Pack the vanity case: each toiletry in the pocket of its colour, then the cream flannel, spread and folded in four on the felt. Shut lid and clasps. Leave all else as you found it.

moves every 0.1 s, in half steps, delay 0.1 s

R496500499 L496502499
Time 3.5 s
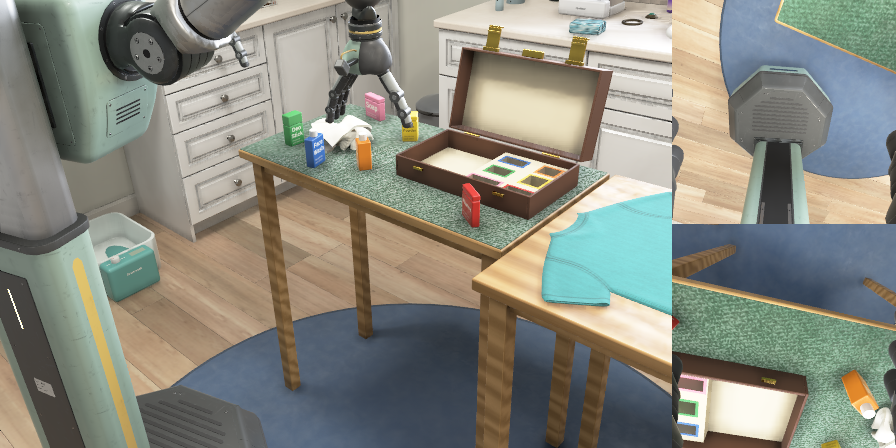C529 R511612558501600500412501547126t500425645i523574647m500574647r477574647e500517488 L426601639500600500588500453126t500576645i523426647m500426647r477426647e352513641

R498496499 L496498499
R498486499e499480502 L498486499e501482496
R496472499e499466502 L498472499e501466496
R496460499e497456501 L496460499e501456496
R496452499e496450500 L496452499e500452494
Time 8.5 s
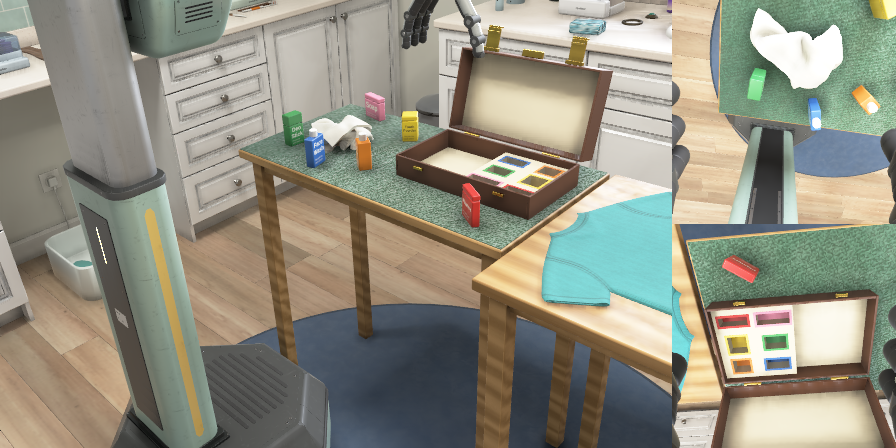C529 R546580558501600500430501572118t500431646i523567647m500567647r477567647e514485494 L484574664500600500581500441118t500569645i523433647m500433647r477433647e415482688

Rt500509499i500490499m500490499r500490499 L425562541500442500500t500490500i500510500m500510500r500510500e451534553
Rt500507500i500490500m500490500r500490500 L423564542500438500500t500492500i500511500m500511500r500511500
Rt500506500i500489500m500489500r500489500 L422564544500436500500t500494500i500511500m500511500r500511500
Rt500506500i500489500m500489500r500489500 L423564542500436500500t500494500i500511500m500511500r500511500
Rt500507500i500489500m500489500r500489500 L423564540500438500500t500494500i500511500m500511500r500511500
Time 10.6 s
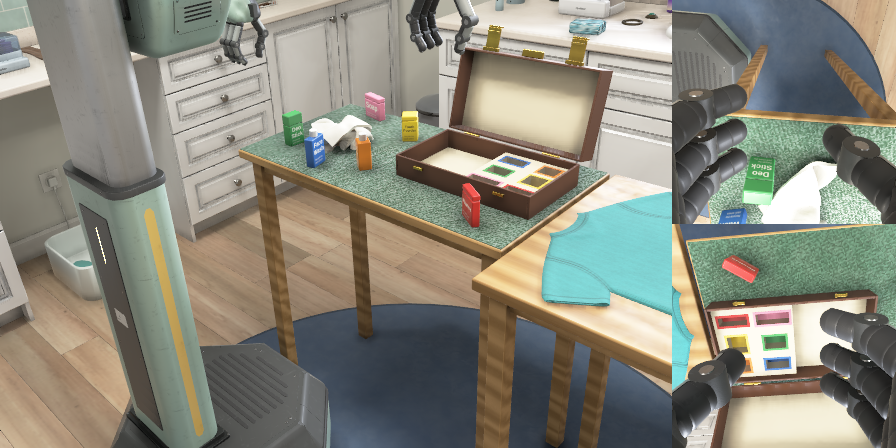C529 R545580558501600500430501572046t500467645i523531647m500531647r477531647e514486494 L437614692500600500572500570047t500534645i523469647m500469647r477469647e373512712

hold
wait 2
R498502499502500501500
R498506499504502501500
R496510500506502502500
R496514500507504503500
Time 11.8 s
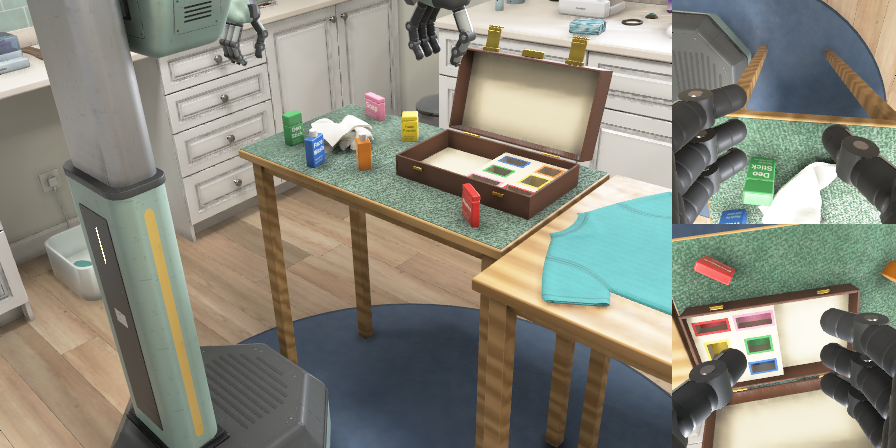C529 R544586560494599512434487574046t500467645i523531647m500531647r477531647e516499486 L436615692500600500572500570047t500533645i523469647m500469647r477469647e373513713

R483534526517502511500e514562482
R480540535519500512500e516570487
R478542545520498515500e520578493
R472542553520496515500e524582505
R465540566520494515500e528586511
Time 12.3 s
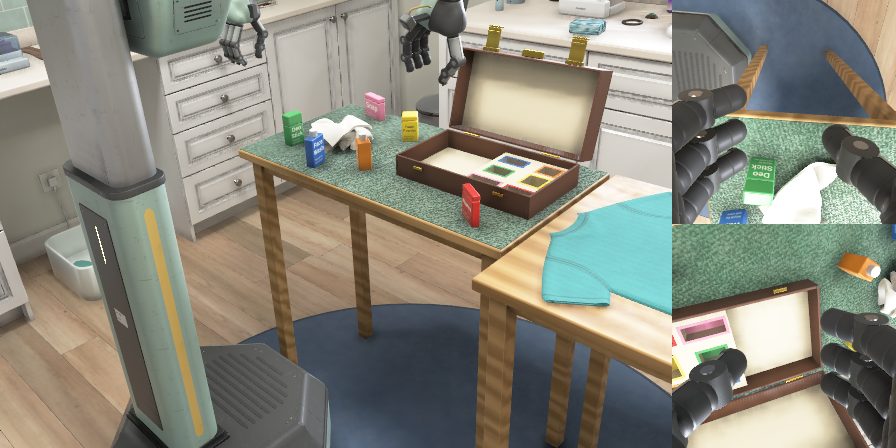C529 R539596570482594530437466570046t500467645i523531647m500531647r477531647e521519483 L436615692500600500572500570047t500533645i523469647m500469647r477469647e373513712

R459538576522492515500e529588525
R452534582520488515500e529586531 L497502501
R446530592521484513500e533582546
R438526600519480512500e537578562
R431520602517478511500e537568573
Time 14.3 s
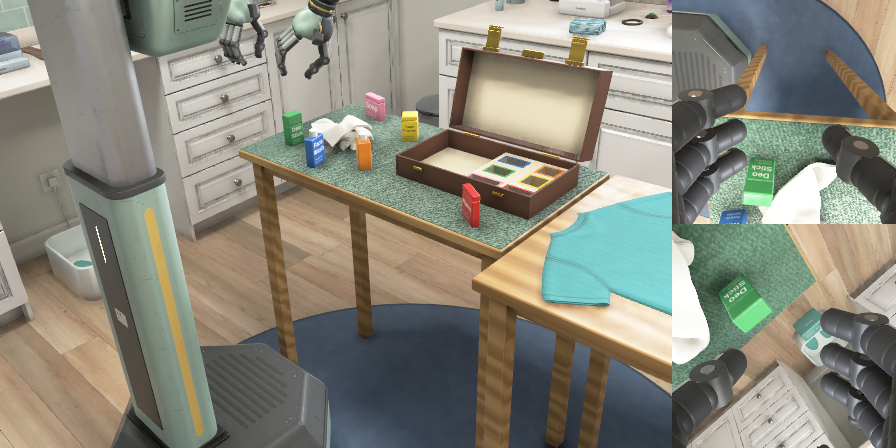C529 R470614646460591510411463472046t500467645i523531647m500531647r477531647e537533580 L436615693500600500572500570047t500533645i523469647m500469647r477469647e373512713

R503518503499478471500e464436563
R510518502498480473500e463442554
R516514502498482473500e461442549
R519512501499486476500e465452538
R521508502500488478500e468458530
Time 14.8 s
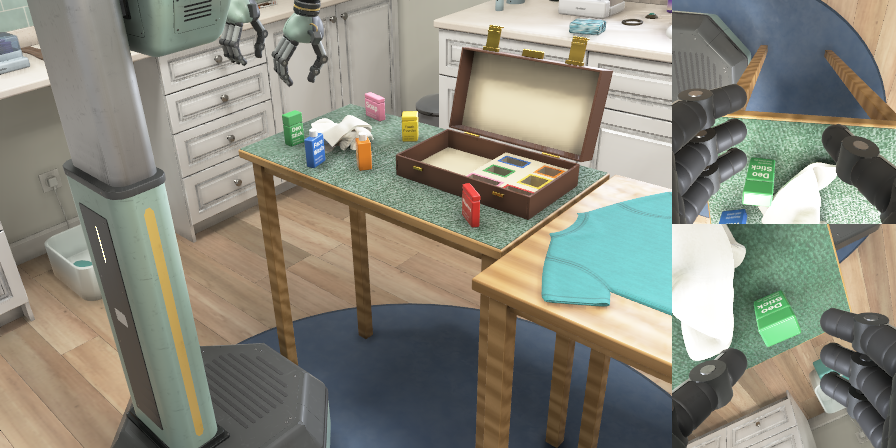C529 R473618648483599502411486456046t500467645i523531647m500531647r477531647e527518595 L436615693500600500572500570047t500533645i523469647m500469647r477469647e373512713

R522506500499490480500e471458525
R520506499498492484500e475468520
R515504500498494488500e479474515
R513502501499496491500
R507502499500498494500
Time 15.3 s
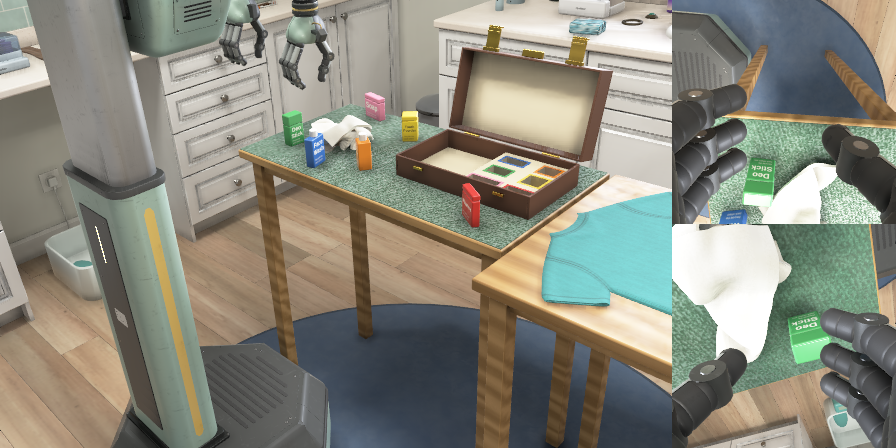C529 R479619649498600499414498449046t500467645i523531647m500531647r477531647e521511601 L436615693500600500572500570047t500533645i523469647m500469647r477469647e373512712

hold
hold
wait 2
R501500496
hold
R501502496
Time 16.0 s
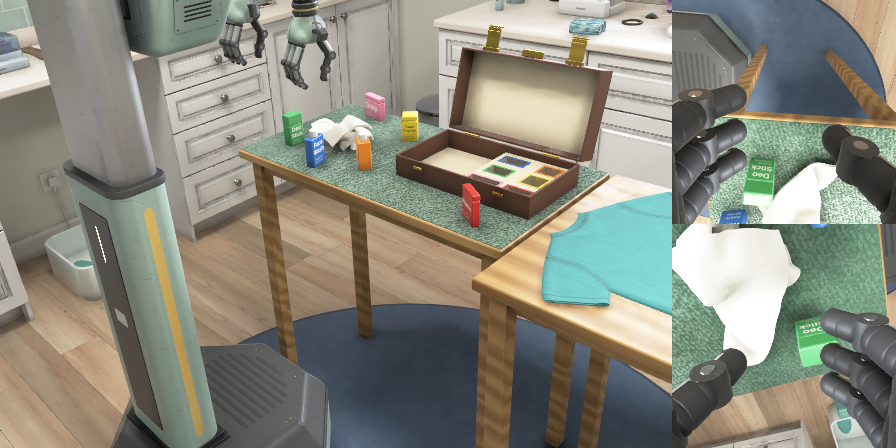C529 R479619649500600500414500448046t500467645i523531647m500531647r477531647e521511601 L436615693500600500572500570047t500533645i523469647m500469647r477469647e373512712

hold
hold
R513504510
R528508526
R548512547
R565518565
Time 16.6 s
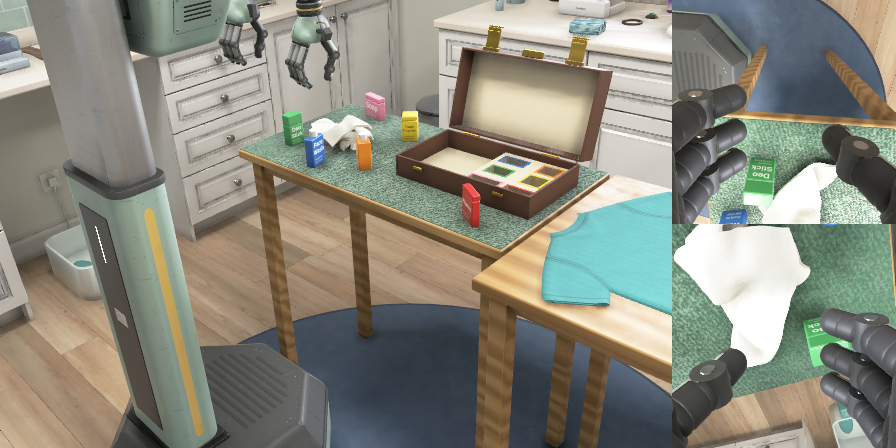C529 R484620653500600500414500448046t500467645i523531647m500531647r477531647e521512602 L436615693500600500572500570047t500533645i523469647m500469647r477469647e373512713

R579522577e480510522
R586522586
R591520590
R589524590
R576530578
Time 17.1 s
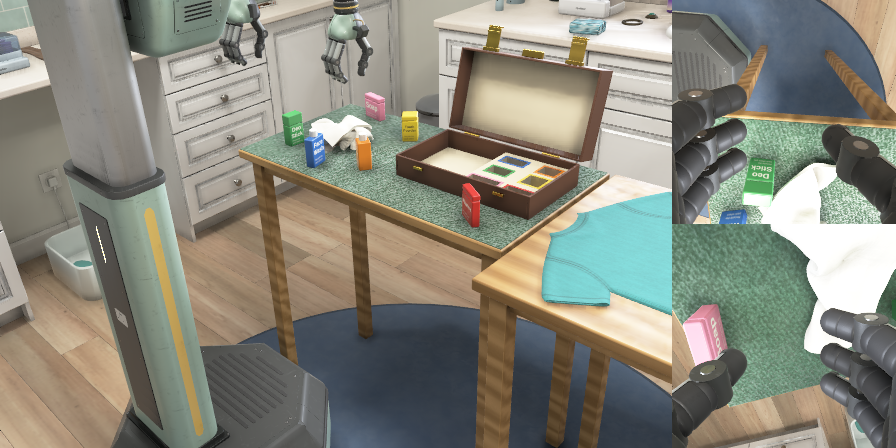C529 R507626676500600499414499448046t500467645i523531647m500531647r477531647e512521612 L436615693500600500572500570047t500533645i523469647m500469647r477469647e373512712

R562536561e438568546
R537536536503500499500e452566533
R516534515e469550518
R506522502503500499500e484526507
R501508496e495508502
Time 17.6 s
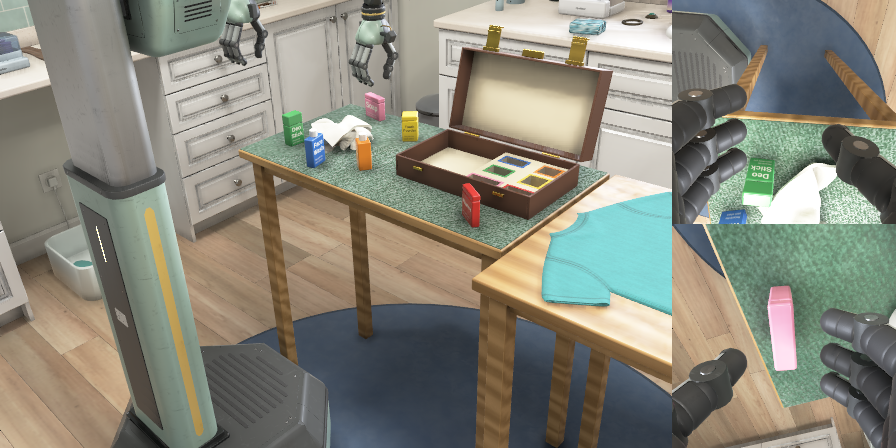C529 R519635687500600499415499448046t500467645i523531647m500531647r477531647e502535619 L436615693500600500572500570047t500533645i523469647m500469647r477469647e373513712

hold
hold
hold
hold
R496516499t500503500i500497500m500497500r500497500
R492532503t500505500i500495500m500495500r500495500
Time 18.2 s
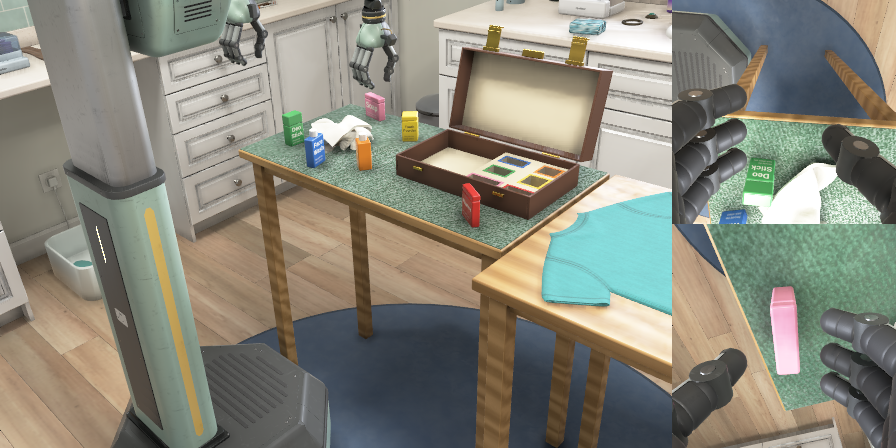C529 R519635688500600500415500448046t500467645i523531647m500531647r477531647e501536619 L436615693500600500572500570047t500533645i523469647m500469647r477469647e373512712

R491544505t500505500i500495500m500495500r500495500
R494546504500502500500t500505500i500495500m500495500r500495500
R493542501t500505500i500495500m500495500r500495500
R496532499t500505500i500495500m500495500r500495500
R500516496t500505500i500495500m500495500r500495500
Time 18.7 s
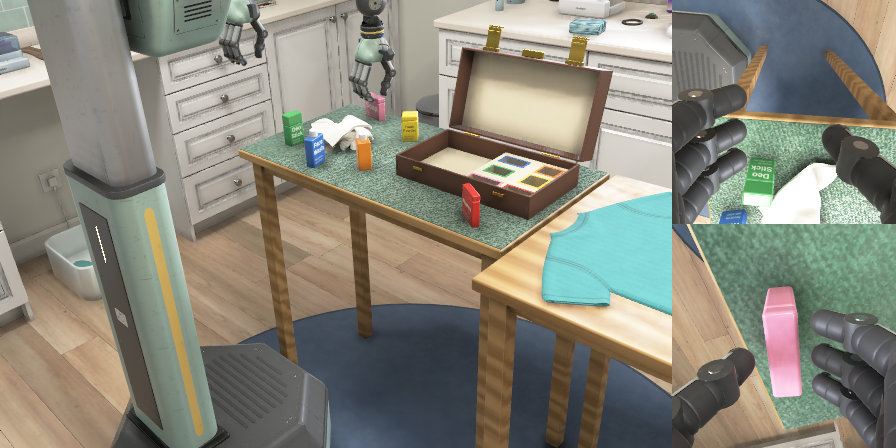C529 R518647690500600499414500449032t500474645i523524647m500524647r477524647e492548622 L436615693500600500572500570047t500533645i523469647m500469647r477469647e373512712

Rt500505500i500495500m500495500r500495500
Rt500505500i500495500m500495500r500495500
Rt500505500i500495500m500495500r500495500
Rt500505500i500495500m500495500r500495500
Rt500502500i500495500m500495500r500495500
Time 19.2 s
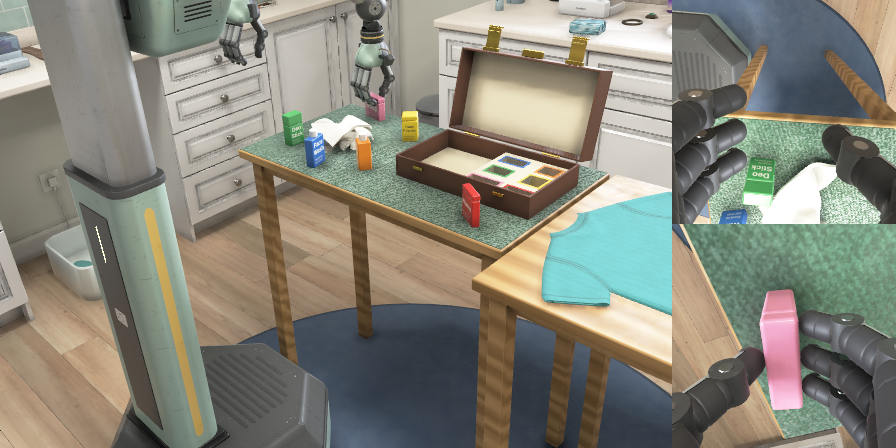C529 R518648690500600500414500449019t500480645i523517647m500517647r477517647e492548622 L436615693500600500572500570047t500533645i523469647m500469647r477469647e373512712

Rt500502499i500499499m500499499r500499499
Rt500507498i500498499m500498499r500498499
Rt500511496i500496498m500496498r500496498
Rt500512495i500495498m500495498r500495498
Ri500494498m500494498r500494498
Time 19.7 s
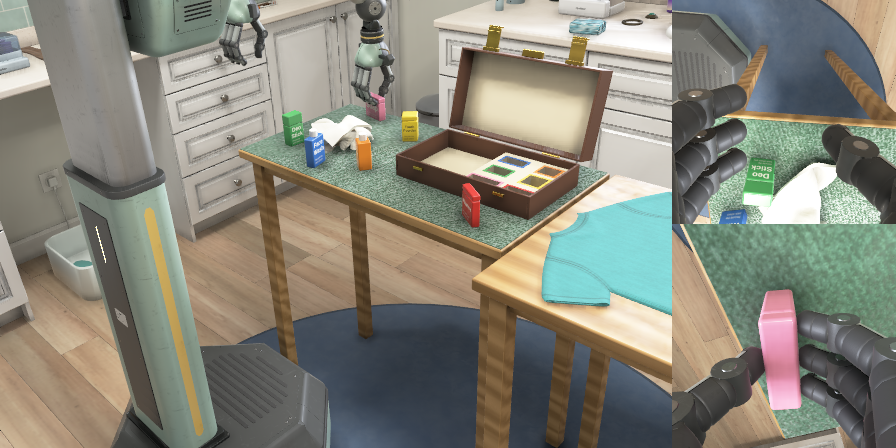C529 R518648690500600500414500449017t500481645i523516647m500516647r477516647e492548622 L436615693500600500572500570047t500533645i523469647m500469647r477469647e373512712

Rt500511496
hold
R499498493
hold
R500500494
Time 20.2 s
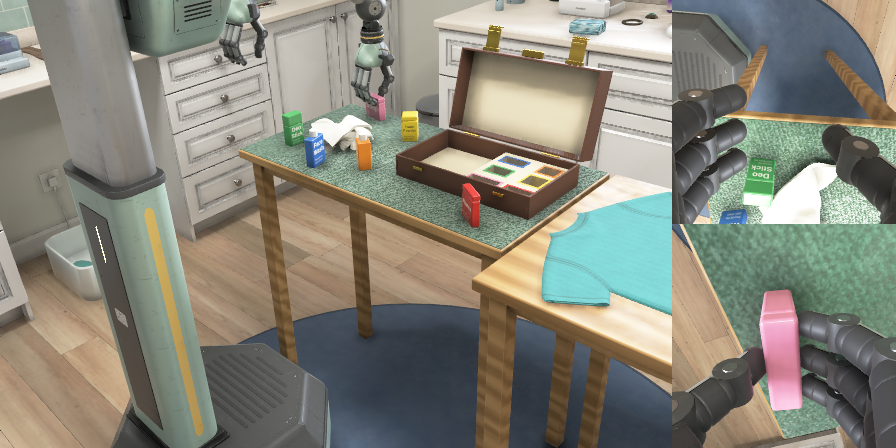C529 R518648689500600500414500449016t500482645i523516647m500516647r477516647e492548622 L436615693500600500572500570047t500533645i523469647m500469647r477469647e373512712

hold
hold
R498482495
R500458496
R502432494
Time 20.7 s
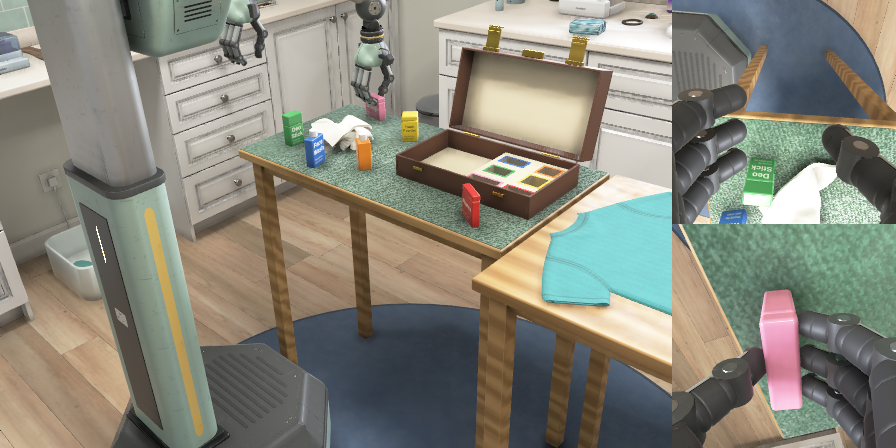C529 R518645689500600500414500449016t500482645i523516647m500516647r477516647e495544621 L436615693500600500572500570047t500533645i523469647m500469647r477469647e373512712

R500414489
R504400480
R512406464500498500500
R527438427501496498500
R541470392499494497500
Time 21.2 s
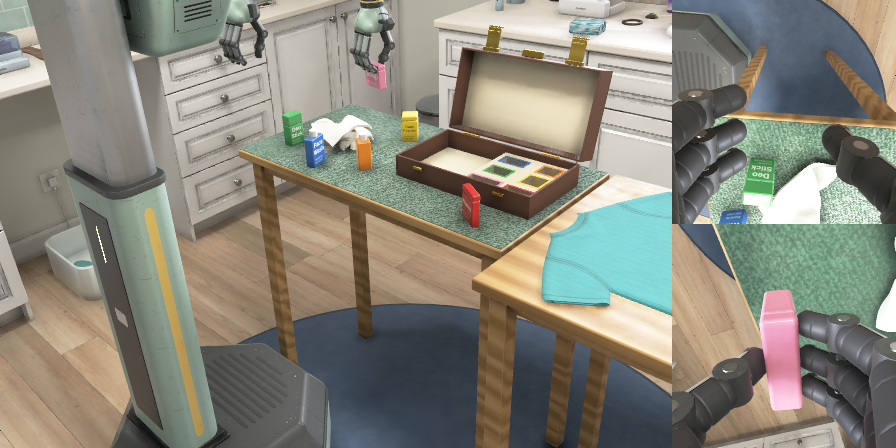C529 R520621684501600501415501448012t500484644i523514646m500514646r477514646e513523611 L436615693500600500572500570047t500533645i523469647m500469647r477469647e373512712

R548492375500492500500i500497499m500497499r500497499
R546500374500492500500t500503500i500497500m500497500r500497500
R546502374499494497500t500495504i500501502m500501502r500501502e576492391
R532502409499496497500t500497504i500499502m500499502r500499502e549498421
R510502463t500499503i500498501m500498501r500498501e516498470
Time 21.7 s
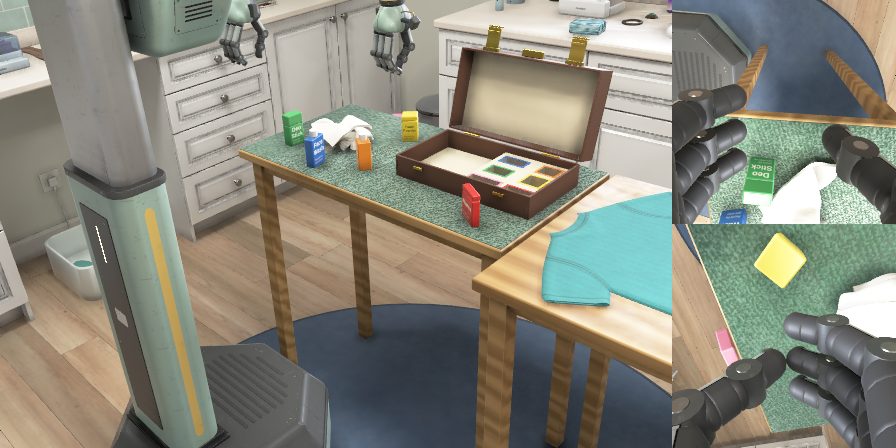C529 R532619652503600501418503443002t500490643i523510646m500510646r477510646e535518583 L436615692500600500572500570047t500533645i523469647m500469647r477469647e373512712

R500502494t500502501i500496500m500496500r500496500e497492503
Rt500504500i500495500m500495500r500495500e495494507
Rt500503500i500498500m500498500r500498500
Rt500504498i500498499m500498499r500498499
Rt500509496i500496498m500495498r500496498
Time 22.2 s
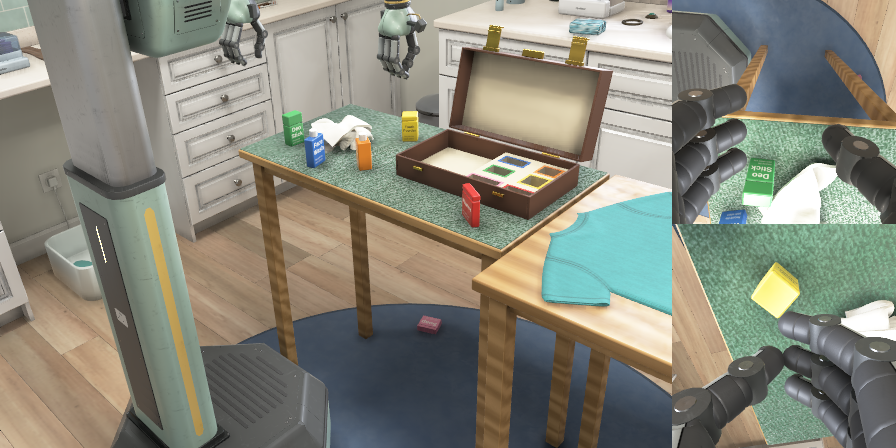C529 R533619650503600501418503443000t500491645i523506647m500507647r477506647e535518582 L436615693500600500572500570047t500533645i523469647m500469647r477469647e373513712

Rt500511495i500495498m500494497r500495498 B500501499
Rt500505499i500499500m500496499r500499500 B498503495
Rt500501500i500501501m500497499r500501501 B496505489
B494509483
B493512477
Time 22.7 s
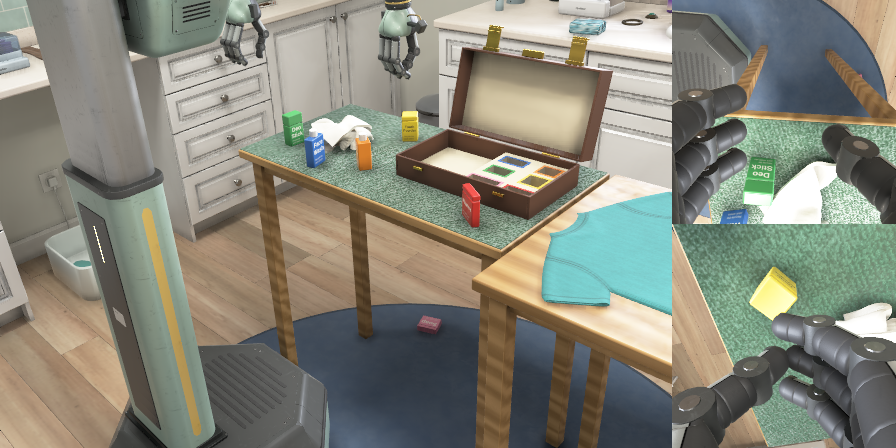C529 R533619647503600500417503445000t500494644i523503646m500508647r477503646e533518579 L437615692500600500573500568047t500533645i523469647m500469647r477469647e375513714

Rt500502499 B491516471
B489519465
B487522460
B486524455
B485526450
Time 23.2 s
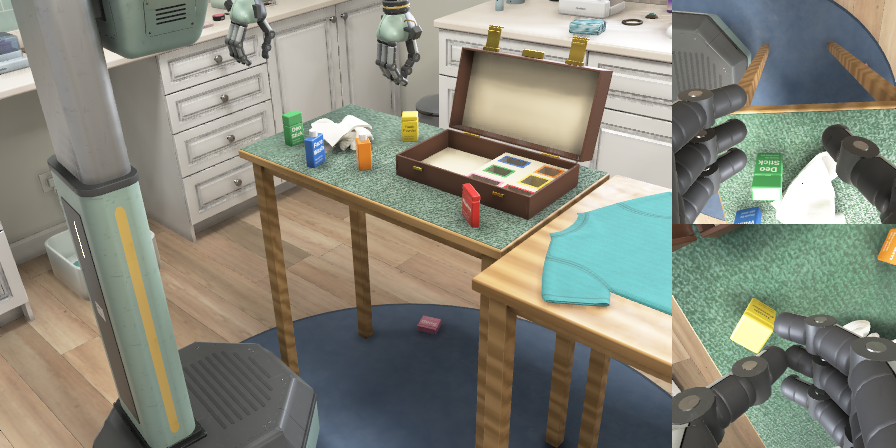C529 R530619633503600500410503456000t500493644i523504646m500508647r477504646e520518565 L441615691500600500581500558047t500533645i523469647m500469647r477469647e383513721

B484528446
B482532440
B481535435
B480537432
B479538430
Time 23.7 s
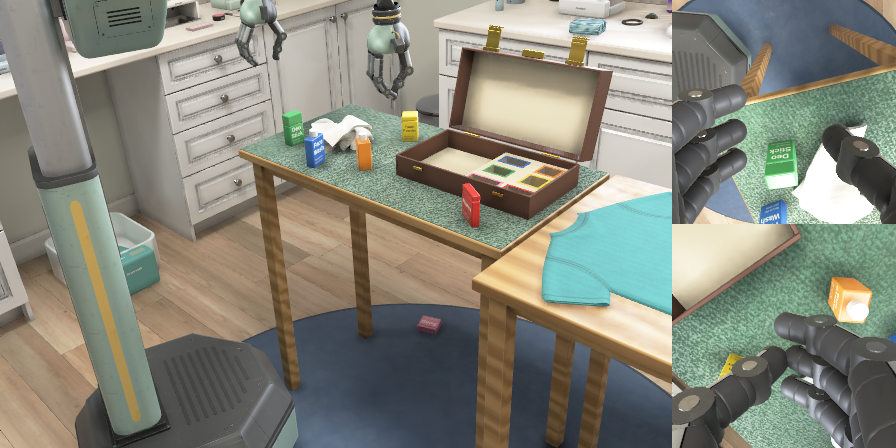C529 R522619610503600499403503477000t500493644i523504646m500508647r477504646e496518545 L448615686500600500592500538047t500533645i523469647m500469647r477469647e399513729

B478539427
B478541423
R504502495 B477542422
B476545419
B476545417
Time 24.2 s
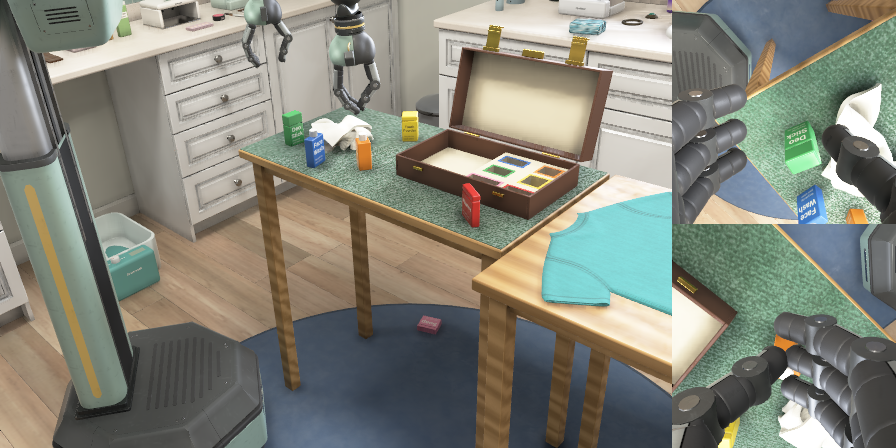C529 R501618586504600498400504506000t500493644i523504646m500508647r477504646e459518528 L452614679501600500599499510047t500533645i523469647m500469647r477469647e423512731

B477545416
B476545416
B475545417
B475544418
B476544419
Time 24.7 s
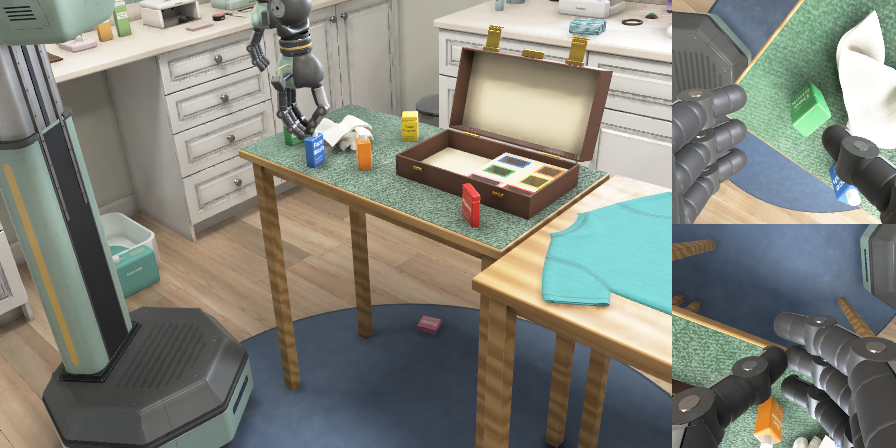C529 R472618561504600498408504538000t500493644i523504646m500508647r477504646e418519527 L456613666501600501597499477047t500533645i523469647m500469647r477469647e446513728

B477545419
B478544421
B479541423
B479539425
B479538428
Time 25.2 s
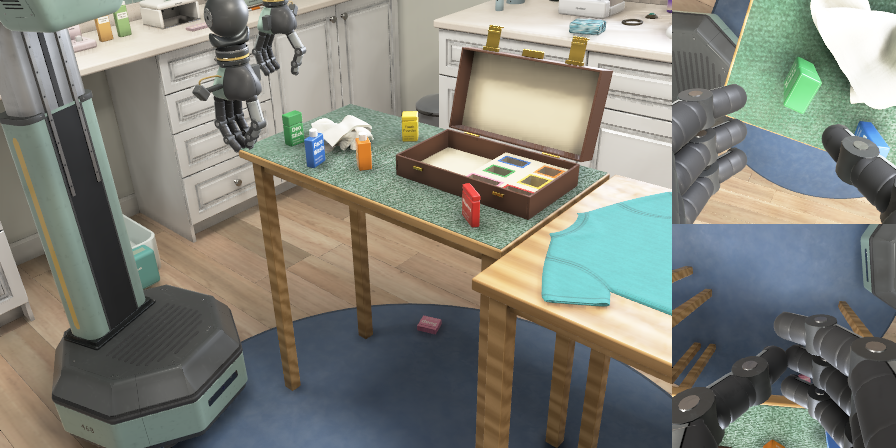C529 R444619553502600497423503564000t500493644i523504646m500508647r477504646e379519536 L460614657500600500586500449047t500533645i523469647m500469647r477469647e466513718

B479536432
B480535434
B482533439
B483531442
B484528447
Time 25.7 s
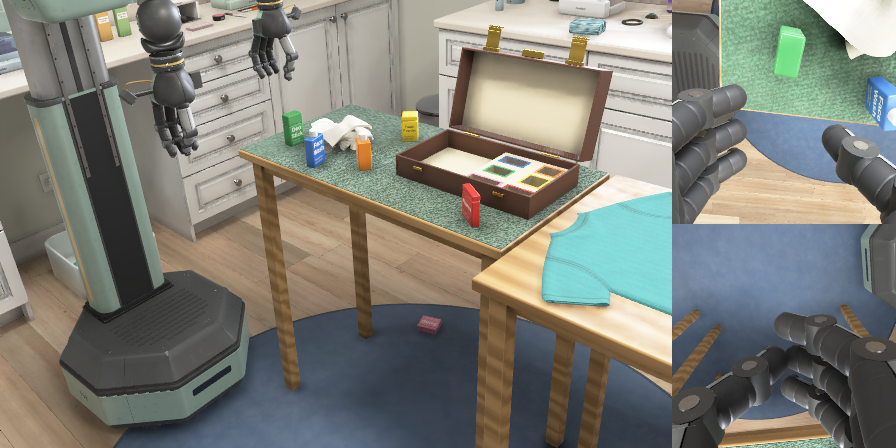C529 R416619551501600496442503581000t500493644i523504646m500508647r477504646e350519551 L459614648500600500570500429047t500533645i523469647m500469647r477469647e480513706

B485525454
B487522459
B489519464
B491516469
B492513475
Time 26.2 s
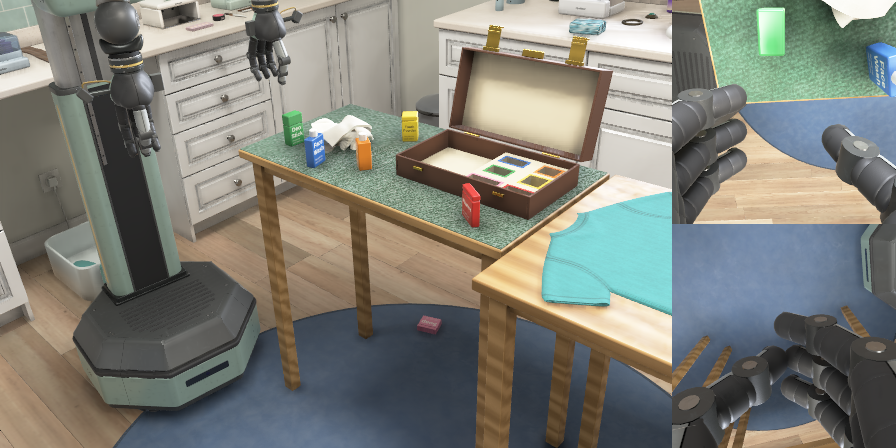C529 R399618554500600496456504590000t500493644i523504646m500508647r477504646e335519563 L456614643500600500558500418047t500533645i523469647m500469647r477469647e486513698

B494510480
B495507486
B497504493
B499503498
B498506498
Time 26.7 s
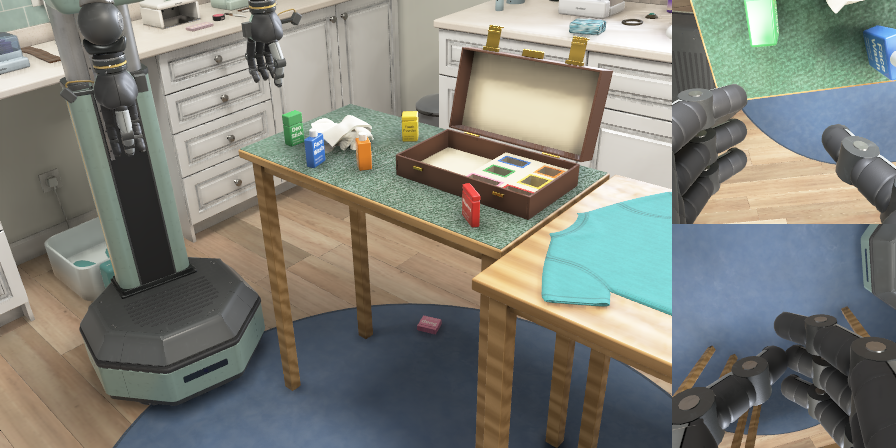C529 R393619556500600496461503592000t500493644i523504646m500508647r477504646e330519568 L455614641500600500553500415047t500533645i523469647m500469647r477469647e488513695

B495512494
B491520490
B488527487
B485533484
B483539481
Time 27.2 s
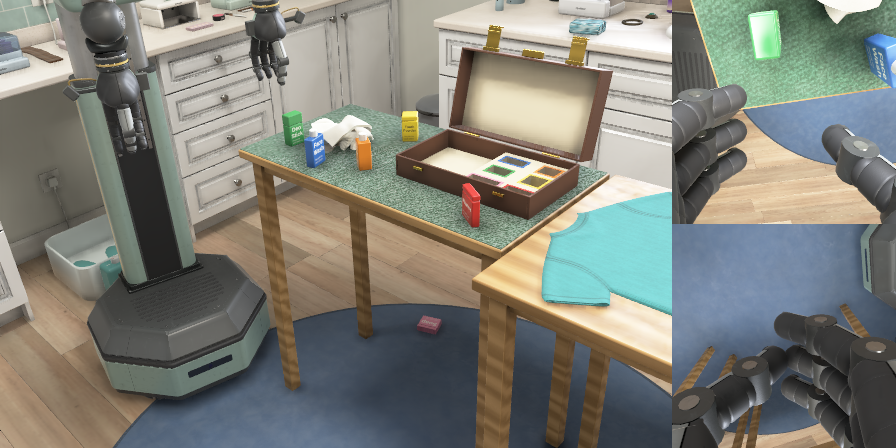C529 R393619563500600497465503593000t500493644i523504646m500508647r477504646e332519579 L459614646500600500550500413047t500533645i523469647m500469647r477469647e495513700

B481544478
B479549476
B478553474
B476558472
B474560470
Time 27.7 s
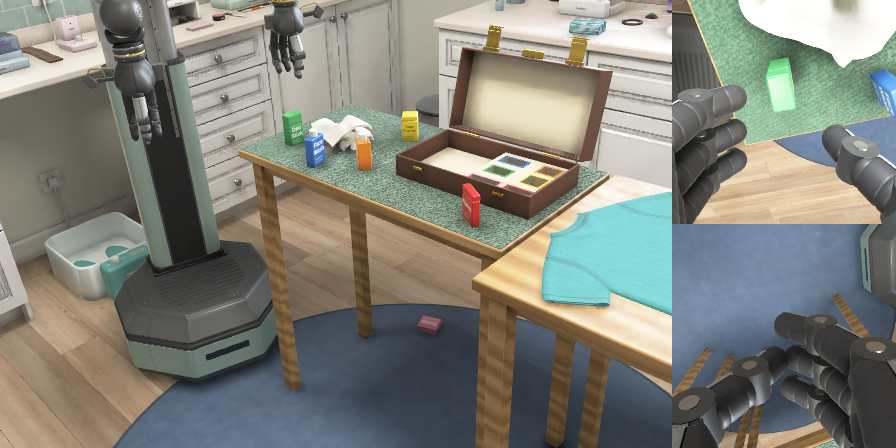C529 R397619582500600497473503596000t500493644i523504646m500508647r477504646e339518606 L470614658501600500542500409047t500533645i523469647m500469647r477469647e513513713

B471563468
B471563466
B471564466
B471564467
B471564467
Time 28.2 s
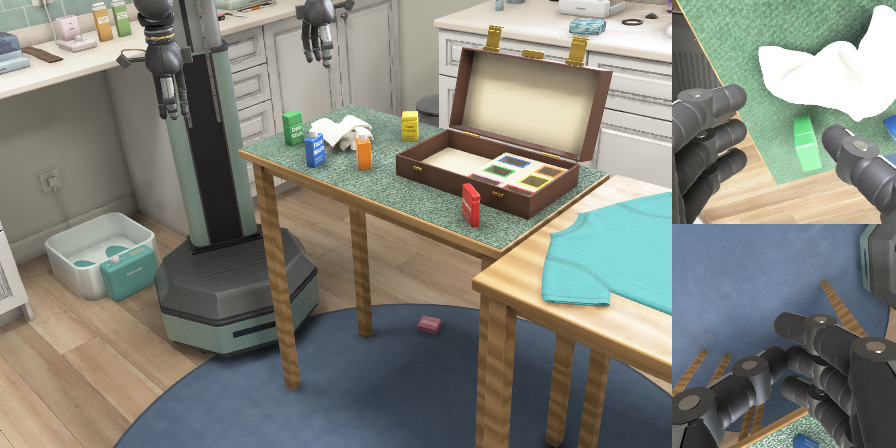C529 R406619608499600497485503599000t500493644i523504646m500508647r477504646e350518638 L488614675500600500531500405047t500533645i523469647m500469647r477469647e537513724

B472562468
B474559470
B474557471
B477552473
B480548475
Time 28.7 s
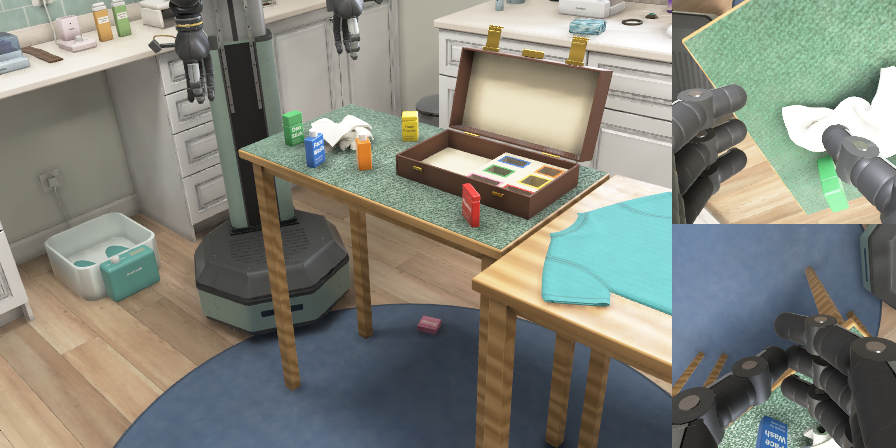C529 R417619632499600497497503600000t500493644i523504646m500508647r477504646e364518668 L506615689500600500519500402047t500533645i523469647m500469647r477469647e560513732

B484543477
B485538480
B486532483
B487525487
B490518492
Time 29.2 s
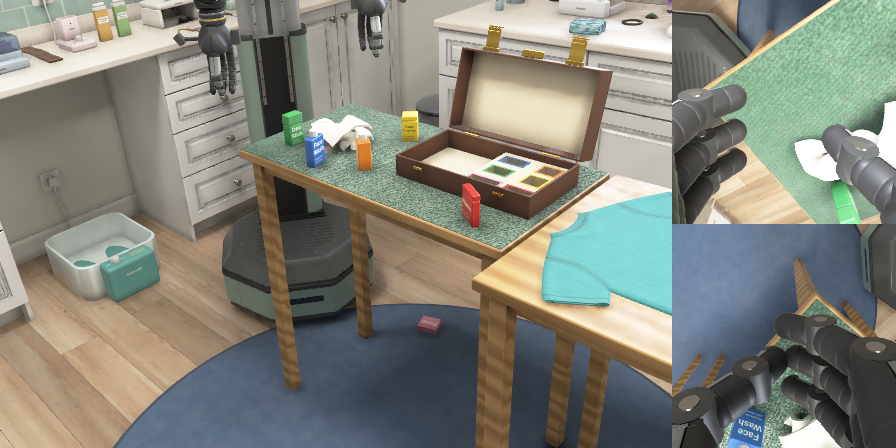C529 R425620644498600497505503600000t500493644i523504646m500508647r477504646e370517685 L518615694500600500511500401047t500533645i523469647m500469647r477469647e573512732

B493512495
B496506497
hold
hold
hold
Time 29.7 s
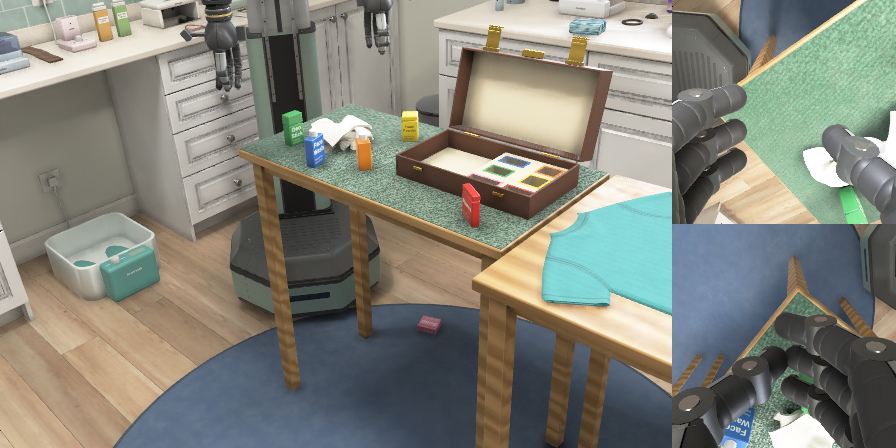C529 R427619647498600497506503600000t500493644i523504646m500508647r477504646e372517688 L521615696500600500510500400047t500533645i523469647m500469647r477469647e575512733

hold
hold
hold
hold
hold
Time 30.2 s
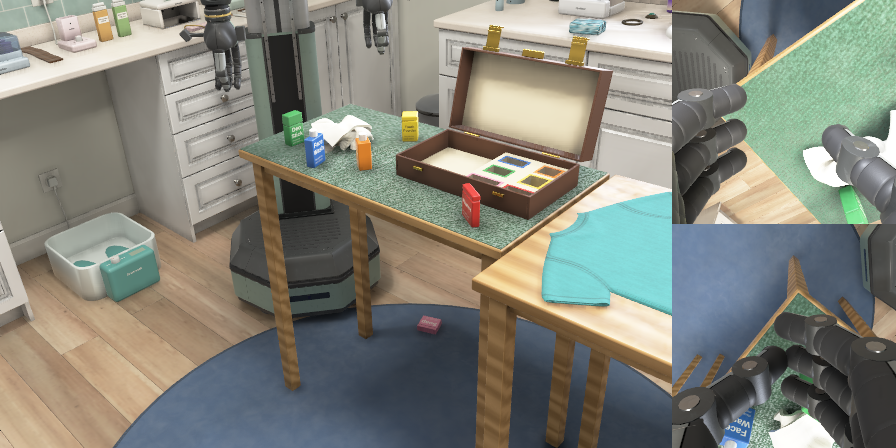C529 R427619648498600497506503600000t500493644i523504646m500508647r477504646e372517688 L521615696500600500510500401047t500533645i523469647m500469647r477469647e576512733

hold
hold
Lt500504501i500492502m500495501r500492502
Lt500517504i500470502m500483503r500470502
Lt500530503i500447494m500469502r500447494
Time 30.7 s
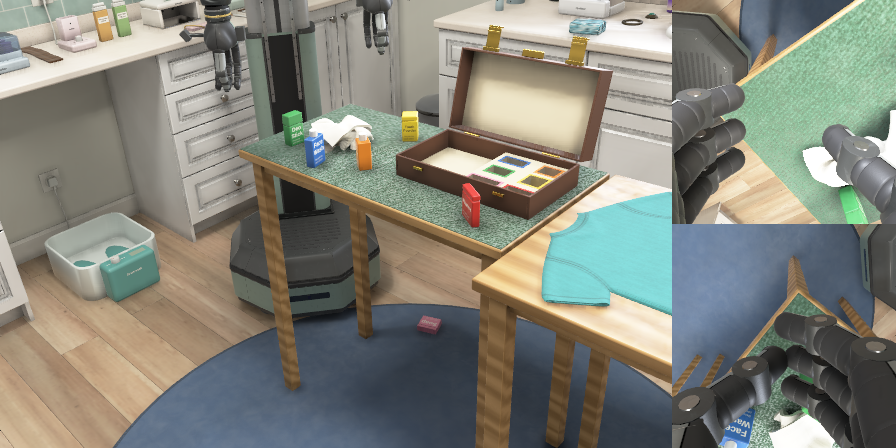C529 R427619648498600497506503600000t500493644i523504646m500508647r477504646e372517688 L521615696500600500510500400056t500537646i523460649m500463648r477460649e576512733

Lt500534500i500448489m500469500r500448489
Lt500530496i500461485m500472497r500461485
Lt500518496i500477485m500484497r500477485
Li500487490r500487490
Lt500505498
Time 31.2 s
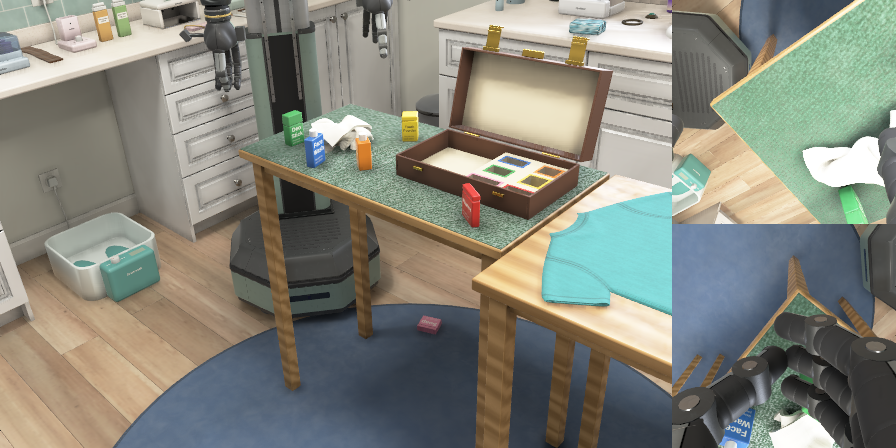C529 R427619647498600497506503600000t500493644i523504646m500508647r477504646e372517688 L521615696500600500510500400126t500573646i523403634m500427647r477403634e576512733

Lt500501499m500500499
R487498510t500497500i500505501m500501500r500505501 L509504510500492500500t500497500i500497497m500504500r500497497
R470500520t500485501i500515501m500512500r500515501 L522512520500482500500t500493500m500507500
R447502535t500480501i500524501m500519500r500524501 L540524533500466500500t500490500m500510500
R429502547501500498500t500479500i500519500m500516499r500518500 L555534546500454500500t500490500m500511500
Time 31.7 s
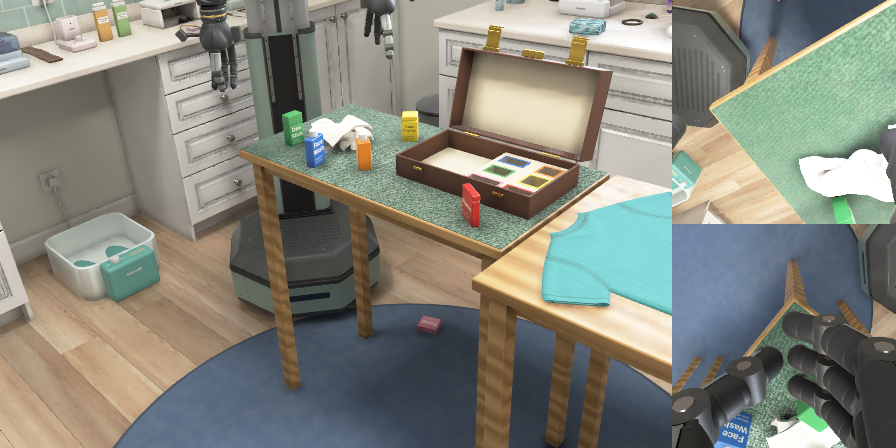C529 R421620651498600497506503600015t500484645i523516647m500516647r477516647e365517689 L526618700500600500524500403116t500568646i523400632m500434647r477400632e580515739

R417502555503500499500t500483500i500516500m500515500r500516500 L566540555500446500500t500491499m500509499
R412504559503500499500 L571544559499442497500m500504500
R412504559m500506500 L574544558499440497500t500502500m500503500e537550586
R412504559503500499500 L572544557500440500500t500496501i500499499m500514501r500499499e533552595
R415504556 L569542554500444500500t500502500i500497497m500501500r500497497e524544591
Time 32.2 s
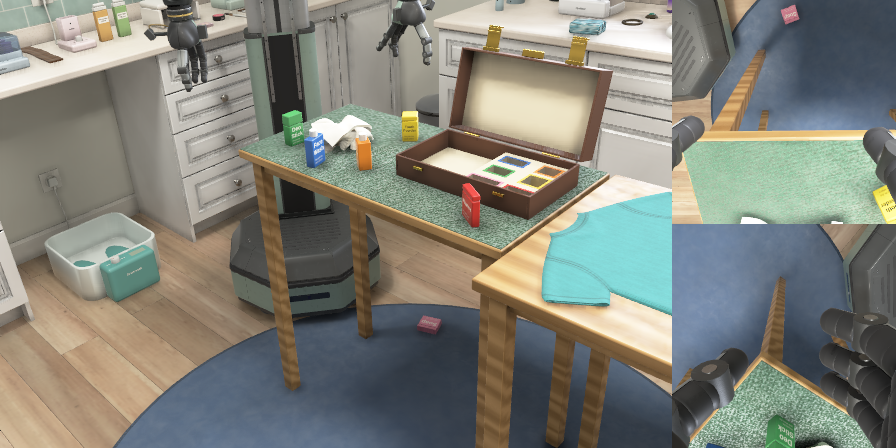C529 R398621668500600499506501600046t500467645i523531647m500531647r477531647e340517701 L546630715500600500572500430099t500562646i523401632m500445647r477401632e592528763

R419504552e431502554 L566540550500448500500t500498500
R439504540502502501500 L549528539501460498500t500498499
R460502525 L532520528501474498500i500497498r500497498
R480502513502500501500 L516510513500486500500
Li500496496r500496496
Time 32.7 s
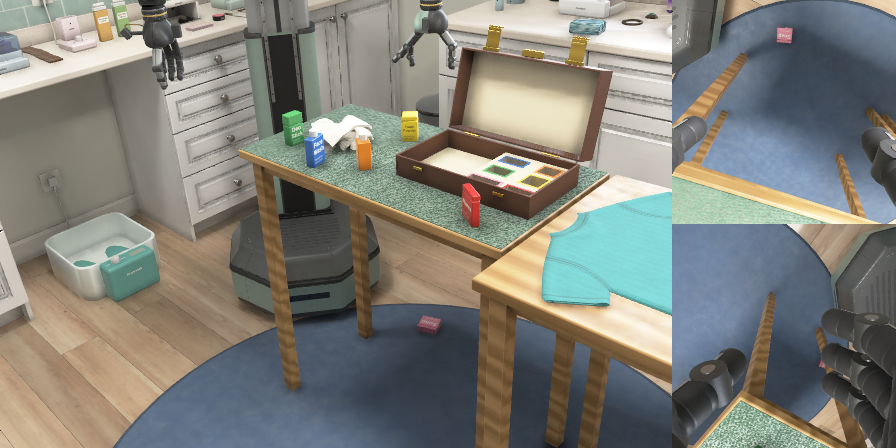C529 R383622677500600500507500600047t500467645i523531647m500531647r477531647e328518712 L558638724500600500591500458097t500558645i523400631m500444647r477400631e594534778

hold
Li500498498r500498498
hold
hold
hold
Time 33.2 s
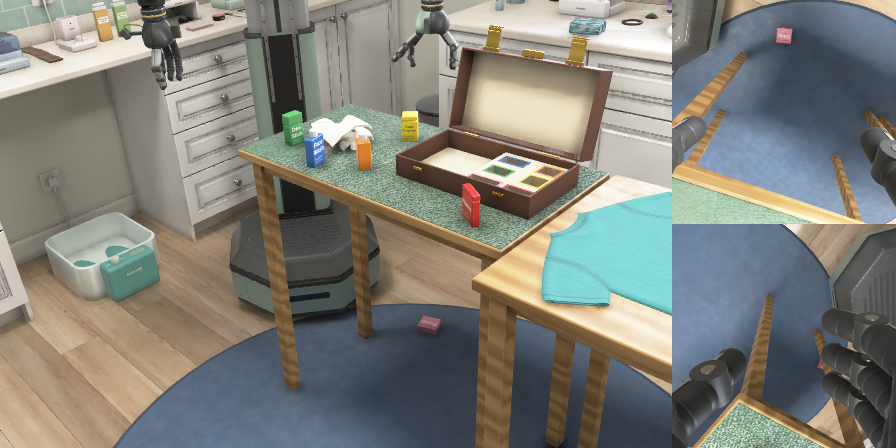C529 R383622677500600500507500600047t500467645i523531647m500531647r477531647e328518712 L558638724500600500591500458097t500558645i523397629m500444647r477397629e594534779

R500498500 L497496501
hold
R500498500 L497496501
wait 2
L499500502
R499502502 L499504502e497506497
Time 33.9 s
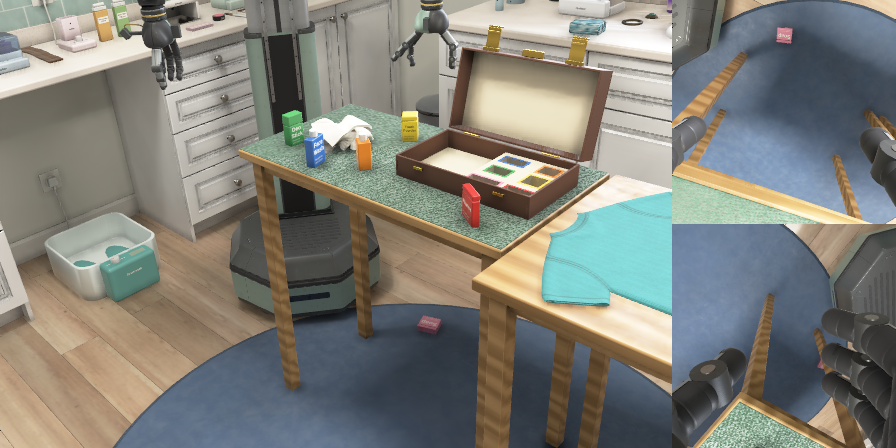C529 R384622677500600500507500600047t500467645i523531647m500531647r477531647e328518712 L558638723500600500591500458097t500558645i523397629m500444647r477397629e594533778

R499510502 L499508502e499512497
R499516502e500518500 L499516502e499520497
R499522502e500524500 L499522502e499524497
R499528504e500530500 L499526502e499530497
R499534502e498534499 L499532502e499534497
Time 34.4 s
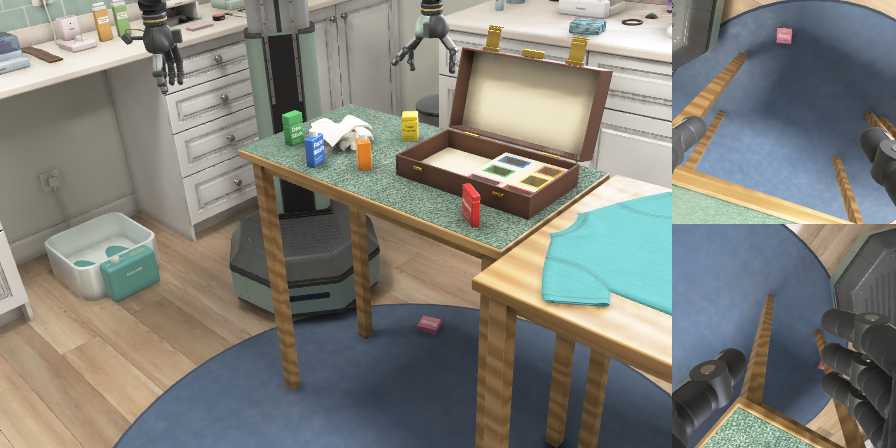C529 R384627677500600500507500600047t500467645i523531647m500531647r477531647e328524712 L558642723500600500591500458097t500558645i523397629m500444647r477397629e594539778

R499540502e501540498 L499540504e500540496
R499546502e501546498 L499546502e500544496
R499550502e501548498 L500550500e500546494
R497552501e501550498 L499552502e500546494
R499548502e501548498 L499548502e500546496
